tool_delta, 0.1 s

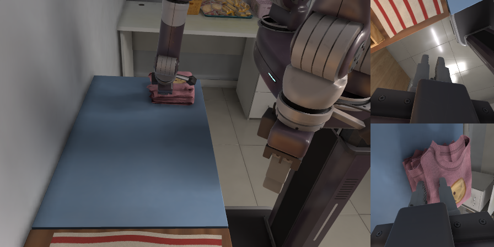R -36 544 927, -4 75 66, -5 -66 75, 25. L 172 341 317, 0 100 0, 52 -1 85, 15. Base. Camera 1391, 4 60 80, 100 -7 0

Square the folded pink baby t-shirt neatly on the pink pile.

R500503502 L500500500 B500500500
